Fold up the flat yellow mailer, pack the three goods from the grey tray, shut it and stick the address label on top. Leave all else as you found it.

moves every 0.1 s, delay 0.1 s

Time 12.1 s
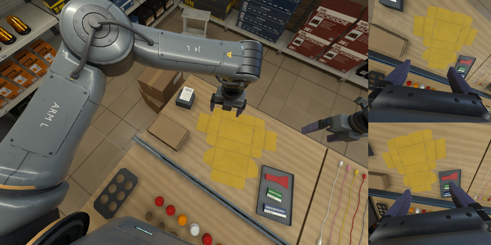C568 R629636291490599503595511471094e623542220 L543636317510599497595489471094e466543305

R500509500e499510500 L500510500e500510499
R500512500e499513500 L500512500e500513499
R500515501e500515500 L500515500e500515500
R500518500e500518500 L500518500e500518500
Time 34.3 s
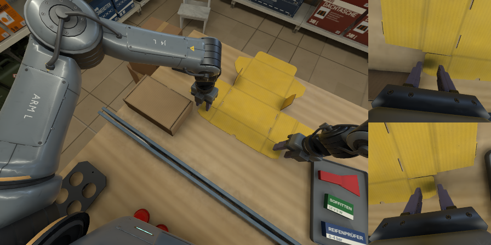C568 R596644277491599506582511444040e629552208 L522644328509599494582489444040e450544310

R495500507500498500500 L492500502500498500500 B500500492
R493500509500497500500 L490500503500497500500 B500500489
R492500511500497500500 L487499504500497500500 B500500486
R491500512500497500500 L485499503500497500500 B500500483
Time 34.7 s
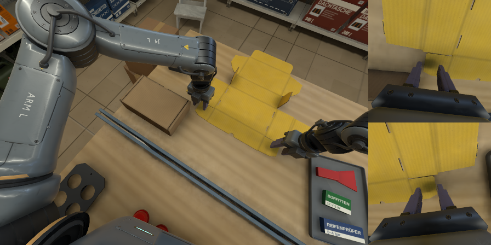C568 R594645280491599506584511447040e628551212 L518644329509599494584489446040e447544311

R490500513500497500500 L483500503500496500500 B500500482
R488500515500496500500 L482500504500496500500 B500500480
R487500516500495500500 L481500504500496500500 B500500479
R486500516500496500500 L480500504500496500500e483495500 B500500478
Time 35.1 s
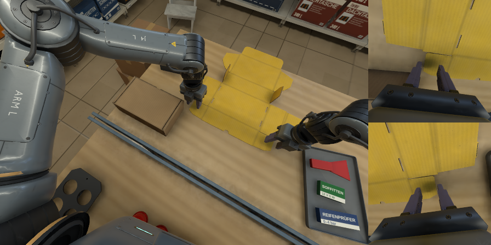C568 R589645286491599505587511451040e625551220 L510644331509599495587489451040e439544312

R486500515500496500500 L479500503500496500500e482496500 B500500478
R486499515500495500500 L479500502500495500500e481498500 B500500478
R486499515500495500500 L480500502500495500500 B500500478
R486500514500496500500 L481500502500496500500 B500500479
